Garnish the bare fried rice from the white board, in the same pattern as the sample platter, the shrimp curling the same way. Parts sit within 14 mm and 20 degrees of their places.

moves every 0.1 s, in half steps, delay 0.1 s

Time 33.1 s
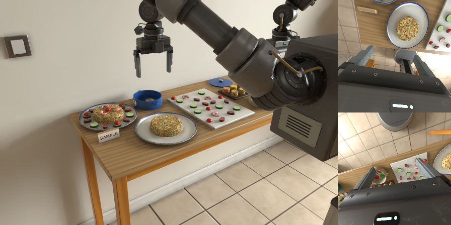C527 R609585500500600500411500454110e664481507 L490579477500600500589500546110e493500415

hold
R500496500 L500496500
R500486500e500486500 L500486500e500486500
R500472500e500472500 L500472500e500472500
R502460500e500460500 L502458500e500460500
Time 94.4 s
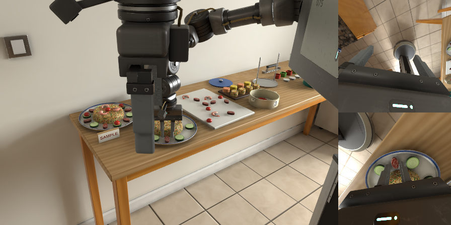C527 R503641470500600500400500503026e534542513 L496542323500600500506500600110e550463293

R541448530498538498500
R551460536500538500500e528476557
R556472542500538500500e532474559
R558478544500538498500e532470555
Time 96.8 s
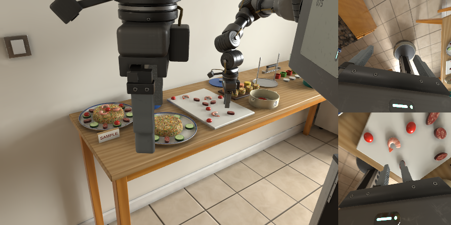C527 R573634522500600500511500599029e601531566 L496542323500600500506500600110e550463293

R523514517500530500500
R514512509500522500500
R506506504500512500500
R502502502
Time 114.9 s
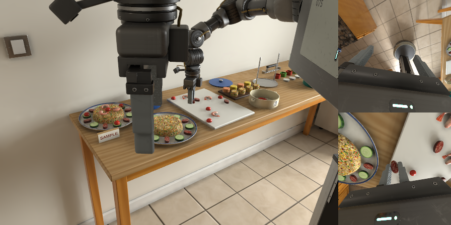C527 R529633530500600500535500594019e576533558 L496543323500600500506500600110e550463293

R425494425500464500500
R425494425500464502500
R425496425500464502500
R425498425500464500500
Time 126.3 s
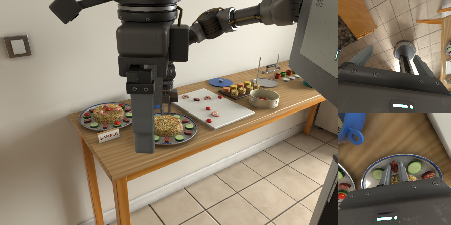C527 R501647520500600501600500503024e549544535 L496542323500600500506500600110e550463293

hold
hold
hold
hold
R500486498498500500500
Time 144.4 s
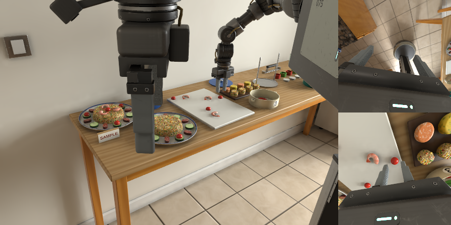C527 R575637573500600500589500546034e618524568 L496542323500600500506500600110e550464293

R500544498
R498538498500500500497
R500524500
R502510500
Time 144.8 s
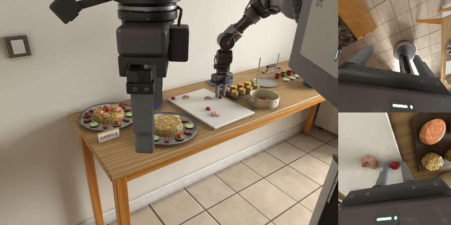C527 R575646573500600500589500546031e613527567 L496542323500600500506500600110e550464293

R502502500500500502497
hold
R500500500500500500497
hold
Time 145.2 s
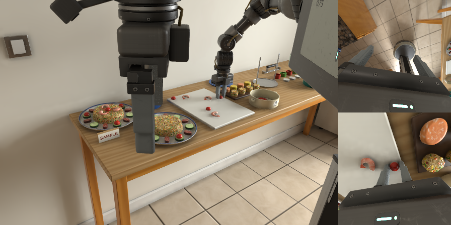C527 R575646573500600500589500546025e612527567 L496542323500600500506500600110e550464293

R498500500500500500497
hold
hold
R502488498
R500474496500502500500
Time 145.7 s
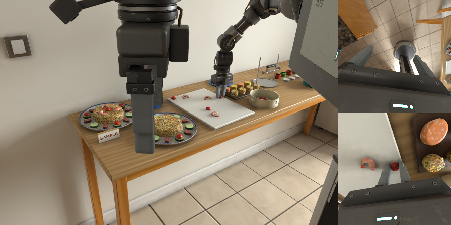C527 R575646573500600500589500546024e612527567 L496542323500600500506500600110e550464293

R488460488500504500500
R473452475500508500500
R450456454500514500500
R429466435500518500500
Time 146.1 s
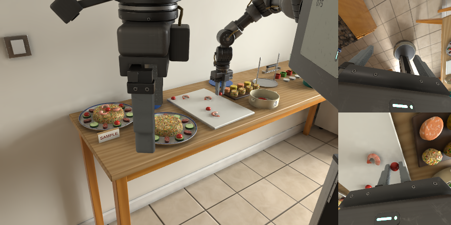C527 R572639570500600500590500543024e615525568 L496542323500600500506500600110e550464293

R417478425500518500500e434508497
R415484423500518500500
R415488425500520500500
R419492423500520498500
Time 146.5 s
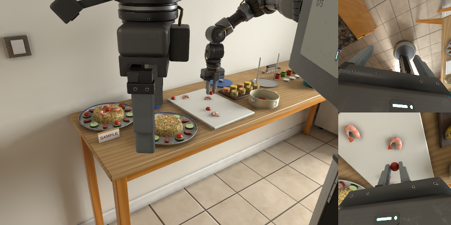C527 R556634556499600500595501531024e604526567 L496542323500600500506500600110e550463293

R417494421500520498500
R415496421500518500500
R415498423500518500500
R417502423500518500500
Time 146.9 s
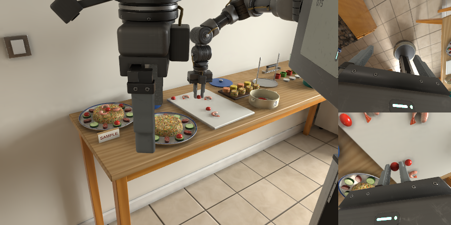C527 R539632540500600501598500518024e585529562 L496542323500600500506500600110e550463293

R419504425500520500500e408512452
R423506429500520500500e416512449
R434508439500520500500e430512453
R448510450500518500500e448516460
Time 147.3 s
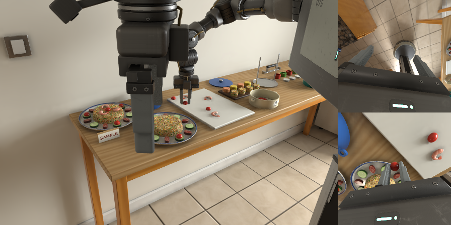C527 R522633525500600501600500504024e566532552 L496542323500600500506500600110e550463293

R465510467500514502500e465512471
R479510481500510502500e481508483
R492508492500506500500e490504490
hold
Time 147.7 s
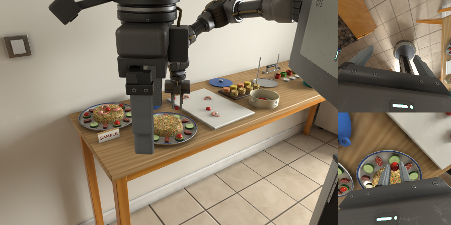C527 R513635517500600501600500493024e558535546 L496543322500600500506500600110e550463293

R500500500
hold
hold
R500518500498500502500
R500534500
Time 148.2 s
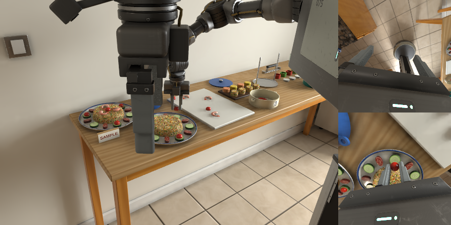C527 R513636517500600501600500492024e557535545 L496542323500600500506500600110e550463293

R502542502
R500538500
R500526500
R500512500500500500507
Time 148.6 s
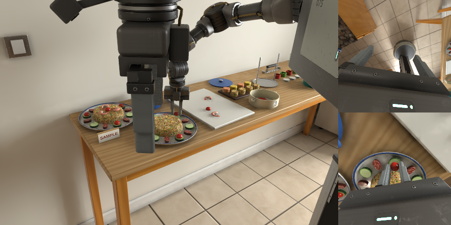C527 R513643517500600500600500492024e557540544 L496542323500600500506500600110e550463293

hold
hold
hold
hold
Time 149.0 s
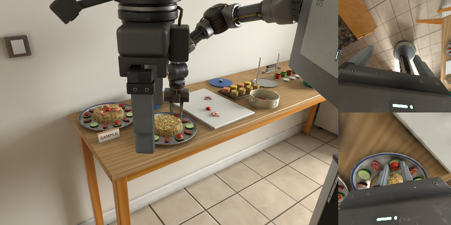C527 R513645517500600500600500492031e556541543 L496542323500600500506500600110e550463293

hold
R500488500
R502476502502502500500
R510462510502504500500
R521456521500508498503
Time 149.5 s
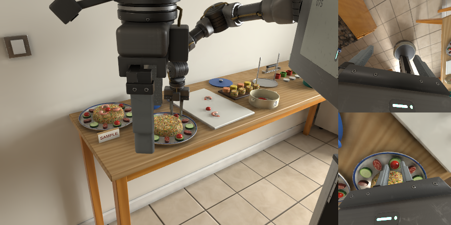C527 R513642517500600500600501491031e557539544 L496542323500600500506500600110e550463293

R538458543500514498500
R551468564500518500500
R553480580500518500500
R546486588500520500500
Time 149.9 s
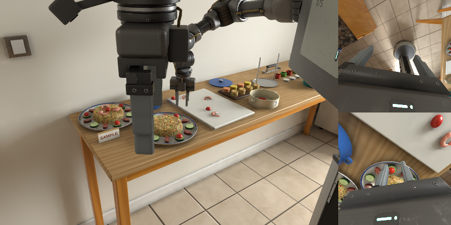C527 R522634527500600501598500481034e565534551 L496543322500600500506500600110e550464293

R528492593500520500500e551482530
R510496596500520500500e533486519
R488502597500518500500e510494506
R472506591500518500500
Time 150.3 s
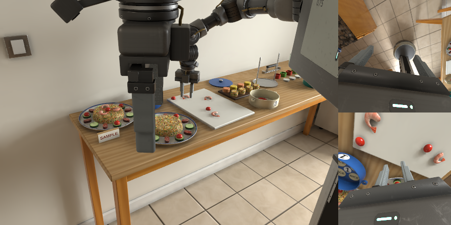C527 R526632547500600500594500467034e576531558 L496542323500600500506500600110e550463293

R455510584500520500500
R447512576500520500500
R446512562502520500500
R454512544502518500500
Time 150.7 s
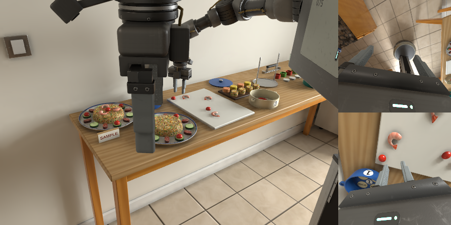C527 R517634564500600499589500454034e571533555 L496542323500600500506500600110e550463293

R469512525502514500500
R483512515502512500500
R492508508
hold
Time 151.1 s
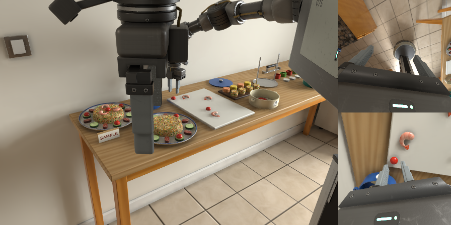C527 R511637569500600500584500446034e561537548 L496543322500600500506500600110e550463293

hold
hold
hold
R498516500
R498534502
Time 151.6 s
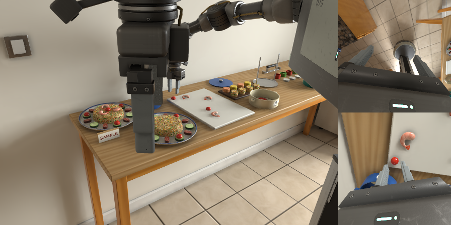C527 R511637569500600500584500445034e561538547 L496542323500600500506500600110e550463293

R500544500
R500538500500500500497
R500526500
hold
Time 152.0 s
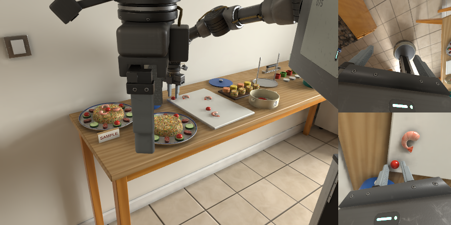C527 R511645569500600500584500445034e558544543 L496542323500600500506500600110e550463293

R500502500
R500500500
hold
R500500500500500500496
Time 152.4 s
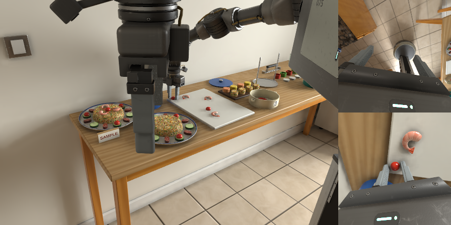C527 R511646570500600500584500445034e557545542 L496542323500600500506500600110e550463293

R500500500500500500497
hold
R502500500500500500497
hold
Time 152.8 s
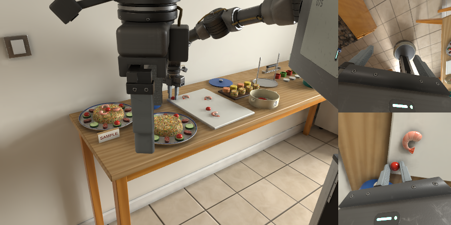C527 R511646570500600500584500445028e557545542 L496542323500600500506500600110e550463293

R500500500500500500497
hold
R500498500
R500488500
R500474500498500502500
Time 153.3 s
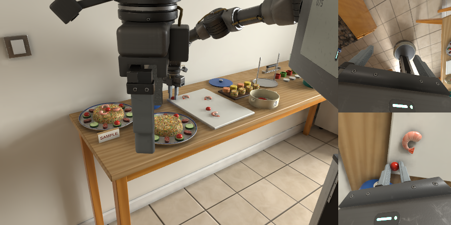C527 R511646570500600500584500446024e557545542 L496542323500600500506500600110e550463293

R498454496498504502500
R498438488500508500500
R484428463500512500500
R474428439500514500500
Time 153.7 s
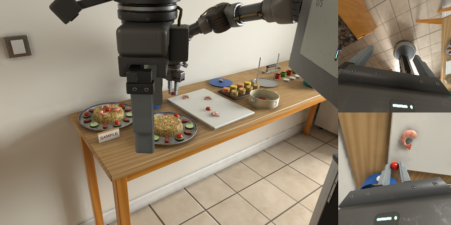C527 R511638569499600500582500443024e561539547 L496542323500600500506500600110e550463293

R463440419500516498500e486464495
R458456408500518498500e471474483
R456472402498518500500
R454482402498518500500
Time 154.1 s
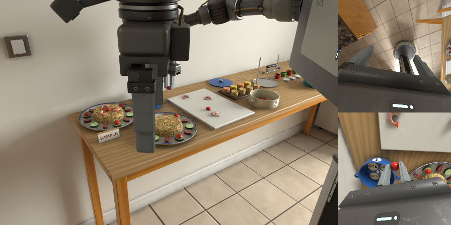C527 R504625554500600500575500434024e559531547 L496542323500600500506500600110e550463293

R454490402500516500500
R454496398500516500500
R456504398498516500500e444498446
R454508400498518498500
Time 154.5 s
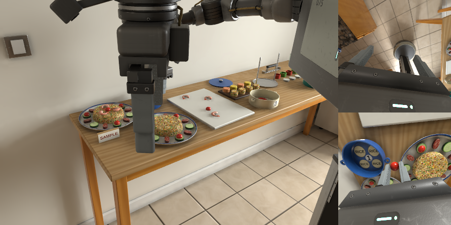C527 R494623533499600500567501425024e550532540 L496542323500600500506500600110e550463293

R454512402500518500500
R456518400500516500500
R456524404500516500500
R458528410500518500500
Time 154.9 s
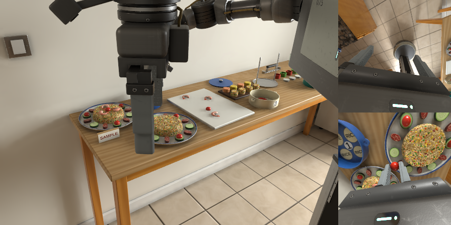C527 R484625512500600500557500418024e539534526 L496543322500600500506500600110e550463293

R467534427500518500500
R476534445500516500500
R485530467500512502500
R493522484500510502500
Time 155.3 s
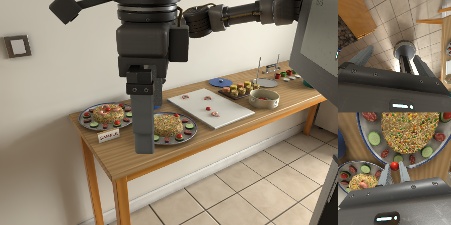C527 R477632496500600500546500411024e531539509 L496543322500600500506500600110e550463293

R498512496
hold
hold
hold
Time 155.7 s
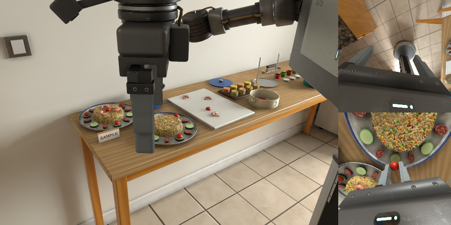C527 R476635494499600500542500409024e531542506 L496542323500600500506500600110e550463293

R502518500
R502538500500500498500
R502546500
R500540500
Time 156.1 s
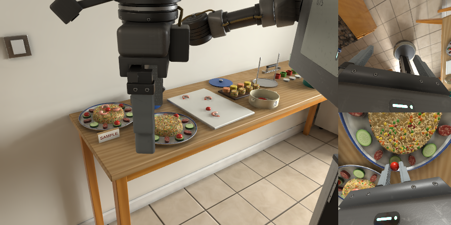C527 R476640494500600500542499409024e531544504 L496542323500600500506500600110e550463293

R500528500
R500512500500500500507
hold
hold
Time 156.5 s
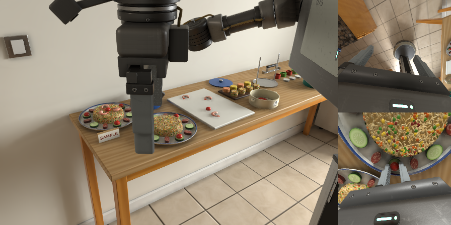C527 R476645494501600499542499409029e530548499 L496542322500600500506500600110e550463293

hold
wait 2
R500486500502500502500
R500472500
R506452504
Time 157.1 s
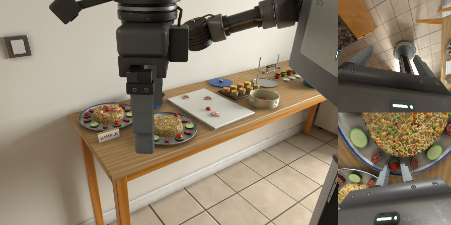C527 R476644494500600500542500409031e530548500 L496543322500600500506500600110e550463293

R516438509500500500503e508456562
R539432522500498500500
R566438537
R584452551500498500500e561462614
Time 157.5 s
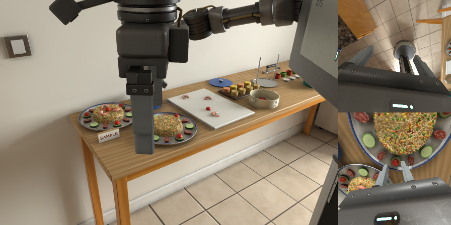C527 R480633496499600501543501410034e533540513 L496543322500600500506500600110e550464293

R594470554e564466604
R600486556498498498500e568476593
R602496556498498498500
R600502556498498498500
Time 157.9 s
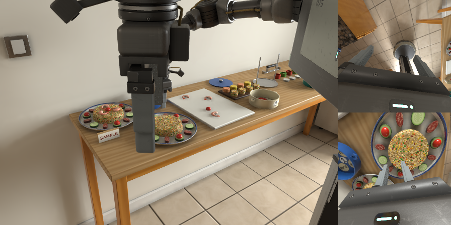C527 R498625507499600501544501410034e546533535 L496542323500600500506500600110e550464293

R598508558500496498500
R598512558
R598516556
R598520556500498500500
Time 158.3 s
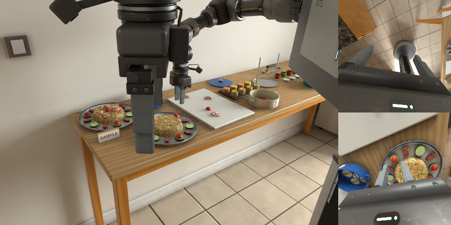C527 R519626519499600501546501411034e564533551 L496542323500600500506500600110e550464293

R596522554
R594524554500498500500
R590526550
R576526543500498500500
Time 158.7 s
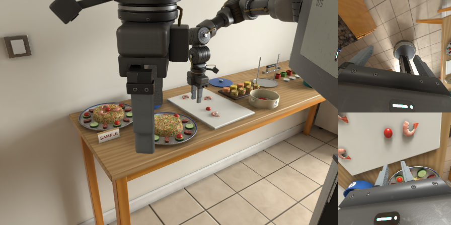C527 R539631530499600501547501412034e583533561 L496542323500600500506500600110e550464293

R559524534
R539522522500498498500
R523518513
R508510506500498500500
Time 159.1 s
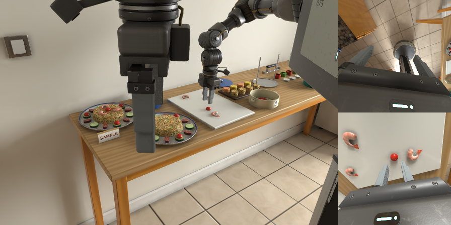C527 R552636537500600501548501412034e595532564 L496542323500600500506500600110e550464293

hold
hold
hold
R502516502
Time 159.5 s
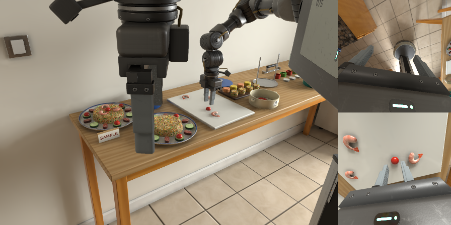C527 R553637538500600501549501413034e596532564 L496542323500600500506500600110e550464293

R502532502498500500500
R502540502
R502536500500500500497
R500524500500500500496
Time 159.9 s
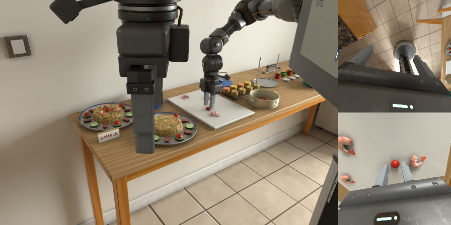C527 R554644538500600500549500413034e595535564 L496542323500600500506500600110e550464293

R500512500
hold
hold
R502500500500500500497
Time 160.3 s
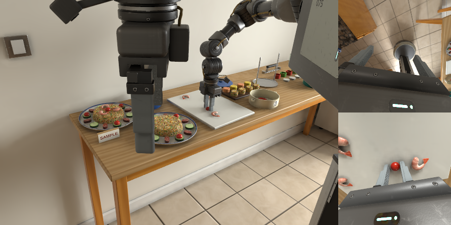C527 R554646538500600500549500413030e593536563 L496542323500600500506500600110e550464293

hold
R500500500500500500497
hold
hold
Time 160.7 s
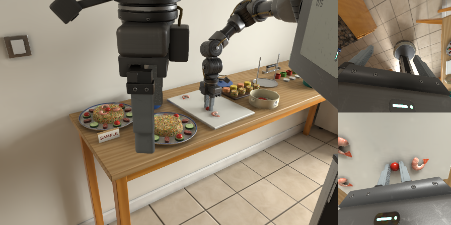C527 R554646538500600500549500413025e594536563 L496542323500600500506500600110e550464293

R500488500
R498476498500500500497
R488460490500500500496
R475452479500500500508
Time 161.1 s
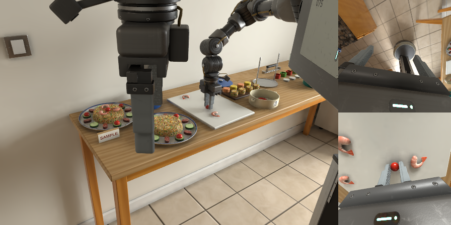C527 R553643538500600500549500413023e594535564 L496542323500600500506500600110e550464293

R452452460
R432460443500500498500e429496479
R419468433
R415476431
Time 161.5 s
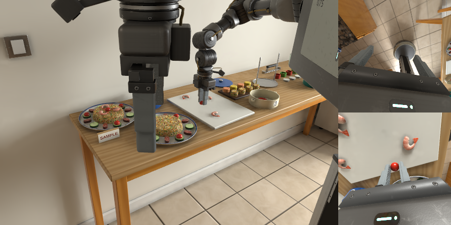C527 R543634529500600500549500413023e587534562 L496542323500600500506500600110e550463293

R417482429
R417486429
R417488429
R417492429
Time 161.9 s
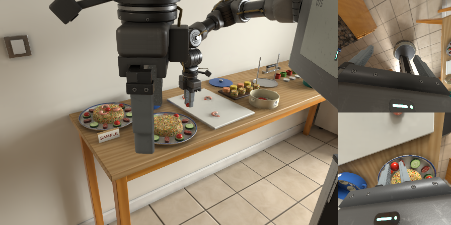C527 R525630515501600500549500413024e568535553 L496542323500600500506500600110e550463293

R417496431
R419500433
R432504443
R446506454
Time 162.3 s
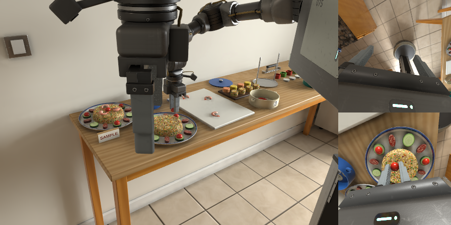C527 R508630501501600500549499413024e551538539 L496543322500600500506500600110e550463293

R465508471e469500463
R479510483
hold
R498502498
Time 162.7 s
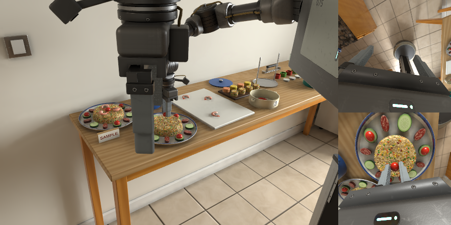C527 R501632495501600500549500413024e544538531 L496542322500600500506500600110e550463293

hold
R500500500
hold
R500508500
R502522500
R502532500
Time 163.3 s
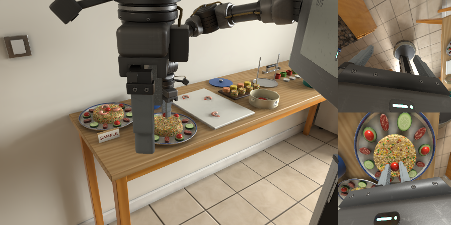C527 R501632495500600500549500413024e544539530 L496542322500600500506500600110e550463293

R502532502
R500524500500500502500
R500516500
R502506500500500500510
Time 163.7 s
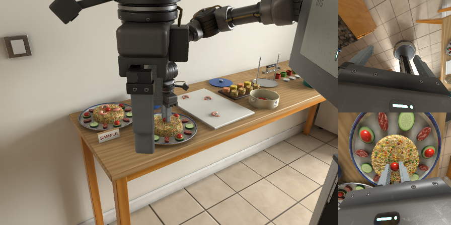C527 R501638495500600500549500413024e544542529 L496542323500600500506500600110e550463293

R500500500500500500507
hold
hold
hold
